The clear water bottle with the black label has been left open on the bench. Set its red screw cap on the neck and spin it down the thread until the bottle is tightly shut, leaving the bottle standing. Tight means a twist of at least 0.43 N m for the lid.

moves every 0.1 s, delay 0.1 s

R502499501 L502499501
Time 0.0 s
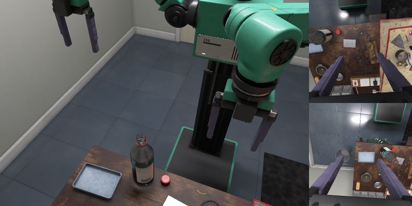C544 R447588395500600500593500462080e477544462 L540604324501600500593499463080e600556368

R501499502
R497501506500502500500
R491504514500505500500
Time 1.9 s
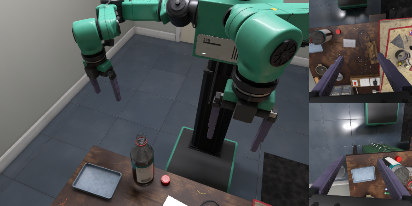C544 R462637393508600503588495453080e460592464 L540604324501600500593499463080e600556368

R523498482497493505500e499504481
R516498488498495504500e500503485
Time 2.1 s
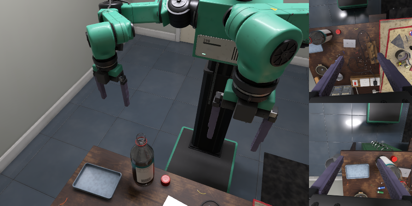C544 R468636388503600502591498459080e459593459 L540604324501600500593499463080e600556368

R509498493498497502500e500501491
R504499498
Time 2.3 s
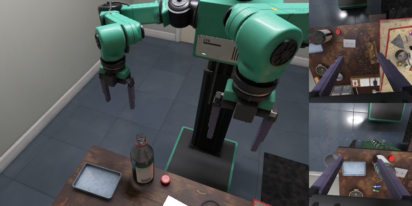C544 R471636386500600501593500462080e459593457 L540604324501600500593499463080e600556368

hold
R501499501500500500500
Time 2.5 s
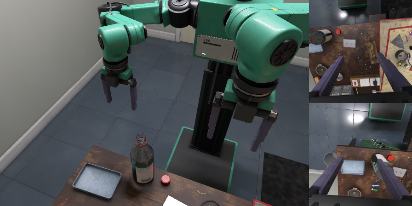C544 R471636386500600500593500462080e459593458 L540604324501600500593499463080e599556368

R501499501
R503499499500500500470 L502501501499501501500
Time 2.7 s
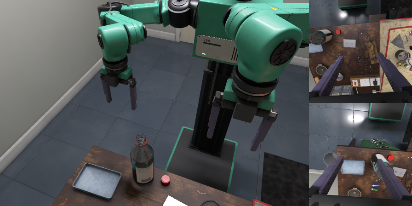C544 R471636386500600500593500462080e459593458 L540604324501600500593499463080e599556368

R512500494499501500500 L505507504496503504500
R521501488498501501500 L509513507493506508500
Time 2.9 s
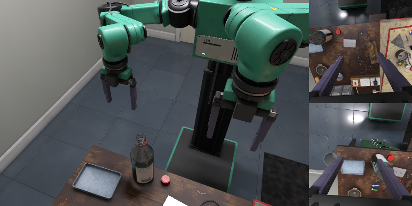C544 R472636385500600500593500462080e459593456 L540605324499600498592500462080e604556367

R528501484498501502500 L512516510491508510500
R531501481497502502500 L512518511491509511500
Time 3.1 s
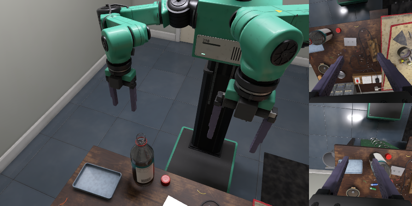C544 R477637382499600498592500461050e460595452 L541608326492599492590503457080e615555366

R530502480496502501500 L510519512491510511500
R530504480497502501500 L509519512491510511500e542508504
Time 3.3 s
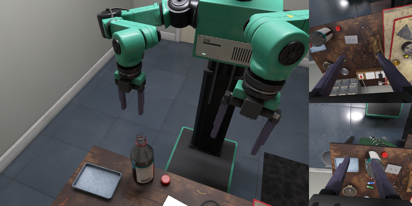C544 R484637377498600496592501460050e461597446 L544612328483598486586508450080e625557367

R530506480497502501500 L508520512491509511500
R529507480496502501500 L508520511490509511500
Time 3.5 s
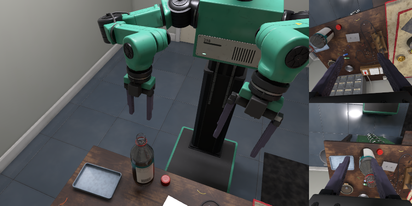C544 R490638373497600494591501458050e463599440 L546617331474594480581511443080e634559368

R529510481496502501500 L508520511490510511500
R528512482497502501500 L508520512491510511500
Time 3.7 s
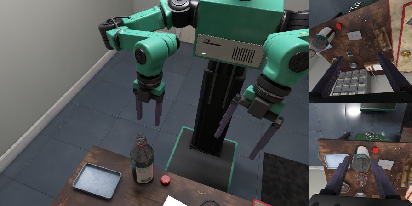C544 R496640368496600492590500457050e465601435 L547621333464590475576512436080e643564369

R526515482497502501500 L506520511491510511500
R524519482496502502500 L505520511490509511500
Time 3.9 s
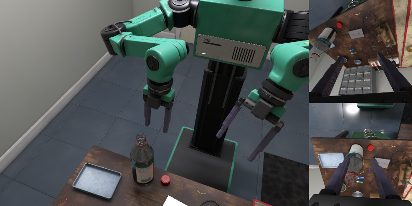C544 R503643364495599490590500455050e468603429 L549626335455585472570514430080e650570372

R521523484496501502500 L504520510490509512500e527536513
R518526486496501501500 L504520509490510512500e525537516
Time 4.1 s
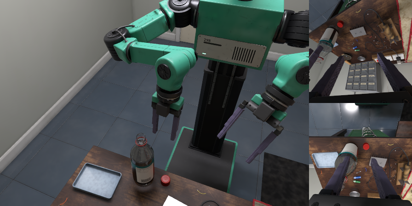C544 R508648359493599488589501454050e471606426 L550631338446578469563514424080e656577374

R514529488497502501500 L504521509490509511500
R509532490497502501500 L502521508490509511500
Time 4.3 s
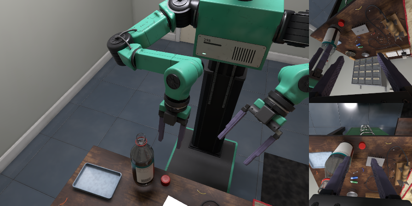C544 R512654356492599486588501453050e474609423 L551635339437570468556514418080e661584378

R504534493496502501500 L500520506489509512500
R501532495496502502500 L500519506490509511500
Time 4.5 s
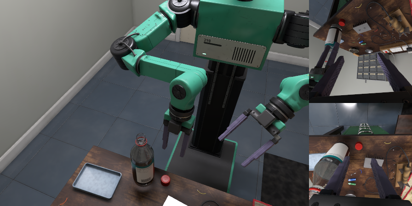C544 R513662354491598484588501452050e475612423 L551640341429562467550512414080e664589382

R499523498 L499514505493507508500
R498514500 L499509503495504506500
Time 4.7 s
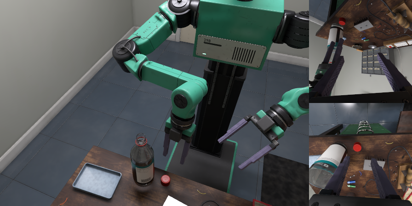C544 R514668353489598482587501450050e476614423 L551645342422555468543509410080e665592383

R497511501498500500500e499500502 L498506504496504505500
R497510501 L496503503496504505500
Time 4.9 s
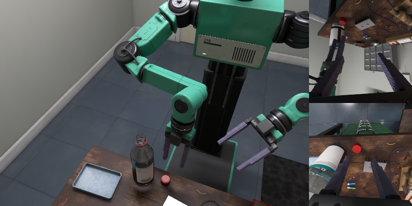C544 R513671352489598482587501450050e476615424 L551647342419550469541508409080e665594384

R498509501499501500500 L496505503496504504500
R498509501499501500500 L499510504497504503500
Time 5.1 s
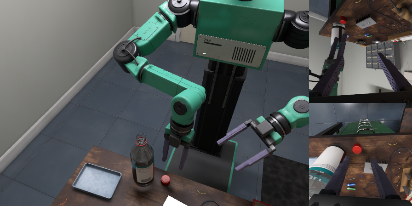C544 R513674352489597481587500450050e476615425 L550647343417547470537507408080e665597384

R498508500 L498509504497504503500
R498508501499500501500 L499507502497503503500
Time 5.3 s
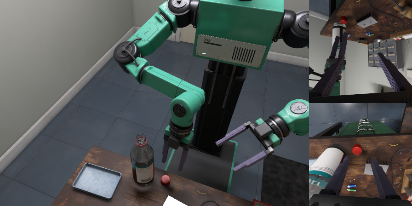C544 R512676352488597480586500450050e476616425 L550650344415545471535505406080e665602386

R498507501 L500506501497502503500
R498507501499501500500 L499506501497502503500
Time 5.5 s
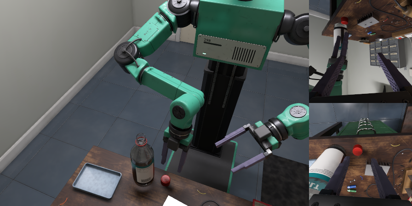C544 R512678352488597479586500450050e476616425 L549652344414542472532504405080e665607389

R498508502 L499506500497502503500
R497510501499501501500 L498507500496503504500e494529516
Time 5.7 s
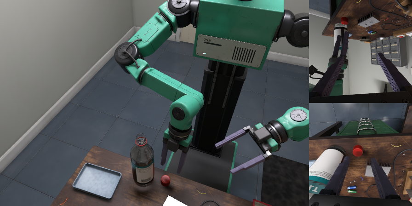C544 R512679352488597479586500449050e476617426 L549653344412539473530503405080e665611392

R496510501 L497507501496503505500
R498506502 L499505500
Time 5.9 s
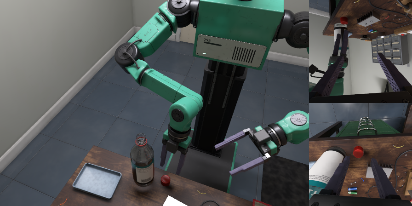C544 R511682352487597479586501448050e477618426 L549655344410536474528501404080e663618396

L500501501
hold
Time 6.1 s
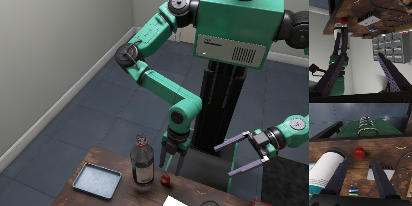C544 R511683353487597479586501448050e477618426 L549656343410534474527500404080e663619397

L500499501
hold
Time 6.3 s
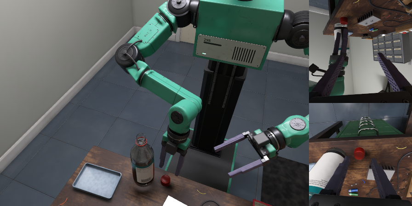C544 R511683353487597479586501448050e477618426 L549656343410534474527500404080e663619397

hold
R500498501 L500498502
hold
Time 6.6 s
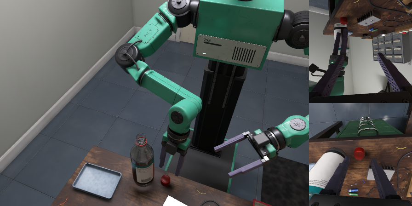C544 R511683353487597479586501448050e477618426 L549656344410534474527500404080e663619397

hold
R499501500
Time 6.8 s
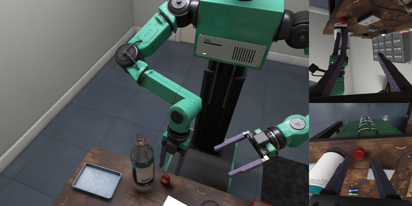C544 R511683353487597479586500448050e477618426 L549656344410534474527500404080e663619397

R497511498
R495521496499500500500
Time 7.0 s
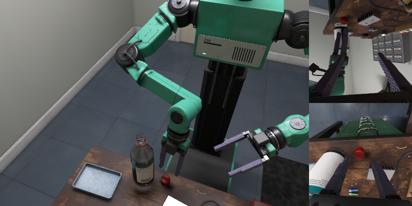C544 R510685352487597479586501448050e477619426 L549656344410534474527500404080e663619397

R494524496
R495523496
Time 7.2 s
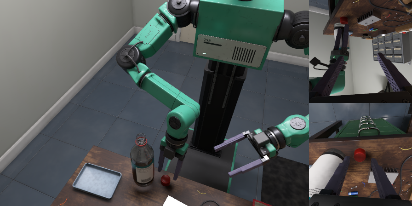C544 R509690351486597478586500448050e478620426 L549656344410534474527500404080e663619397

R497519497
R498513498
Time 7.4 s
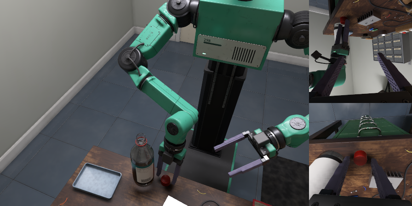C544 R508695350486597478586500448050e480622426 L549656344410534474527500404080e663619397

R499506499
hold
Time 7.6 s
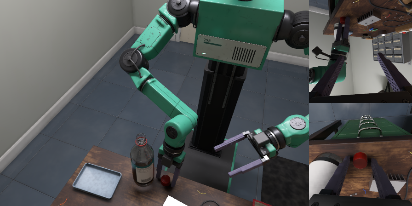C544 R508697349486597478586500448050e480622426 L549656344410534474527500404080e663619397

hold
hold
R500499501500500500460
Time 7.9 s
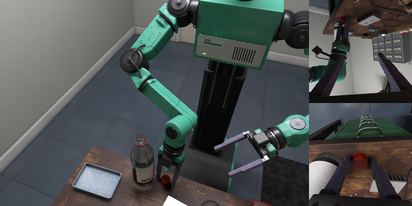C544 R508697349486597478586500448050e480622426 L549656344410534474527500404080e663619397

R500499501500500500460
R500499501500500500460
hold
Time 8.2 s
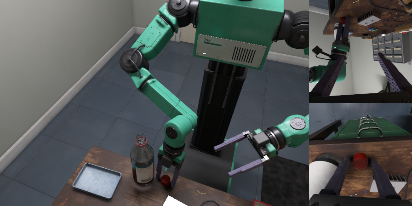C544 R508697349486597478586500448036e480622426 L549656344410534474527500404080e663619397

R500499501500500500490
R500499501500500500490
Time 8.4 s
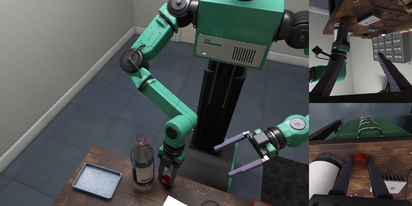C544 R508697349486597478586500448034e480622426 L549656344410534474527500404080e663619397

R500490501500500500490
R500472501e492489499
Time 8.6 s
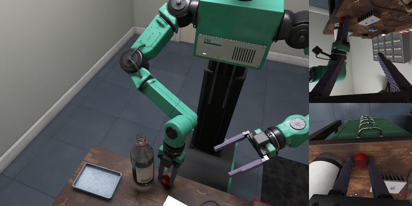C544 R508695349487597478586500448034e480622426 L549656344410534474527500404080e663619397

R499457501e489484498
R500450501e490483498
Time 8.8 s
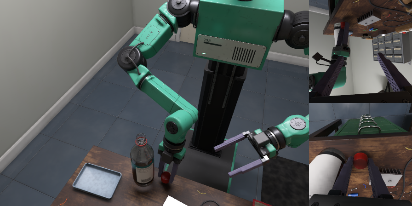C544 R508686349486596477586500448034e477618426 L549656344410534474527500404080e663619397

R500447501e492482496
R500446501e493481495
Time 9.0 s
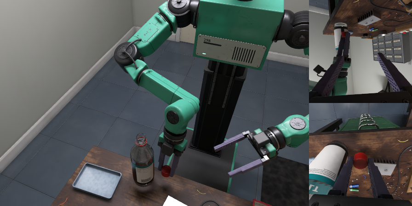C544 R508674349487596477586500448034e475615425 L549655344410534474527500404080e663619397

R500446501 L492499506
R499445501 L478498513
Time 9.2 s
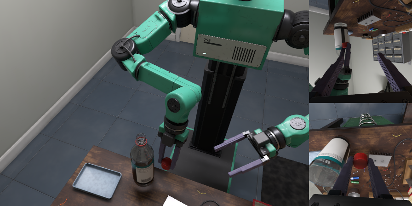C544 R508662349487596477586500448034e474611424 L547656345410534474527501404080e662619396

R499446501 L466496518
R499447502 L460496521
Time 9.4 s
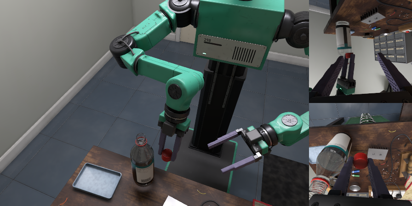C544 R508651349487597478586500448034e473607423 L540655348409534474528500404080e659619391

R493450503500500500500e496478495 L458496521
R483454505e490471502 L458498521e469501468
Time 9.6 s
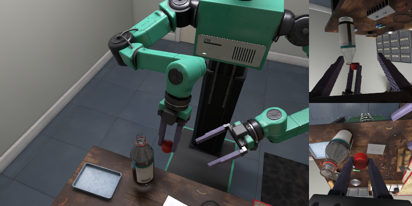C544 R506640350486596477586500449034e472602422 L530654353409533474528500404080e653618382

R472465507e487475510 L460500520e466507476
R466482509 L462501517
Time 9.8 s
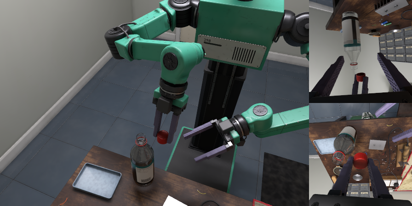C544 R501632351486596477586500449034e469596424 L521654357409533474528501404080e646620377

R467496508 L467501511
R474503506 L475502506
